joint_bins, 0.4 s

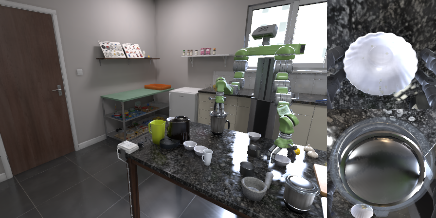R joints -22 4 58 53 116 152 -98, 520 -23 196, 0 0 -100, -57 -82 0, 126, tips 18 -77 145, 18 80 143, -18 80 143, -18 -78 144. L joints 35 28 24 33 148 103 -94, 520 507 33, 1 -1 -100, 89 -45 1, 106, tips 18 61 147, 18 -60 147, -18 -61 147, -18 61 147. Torso joints 744. Base. Camera 1585 983 628, -45 -85 -27, -88 47 -1

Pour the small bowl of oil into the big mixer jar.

128 132 117 132 134 120 135 254 128 128 128 128 129 128 128 128 128 128 128 128 128 128 128 128 128 128 128 215 128 128 128 128 128 128 128 128 128 128 128 128 128 128 128 128
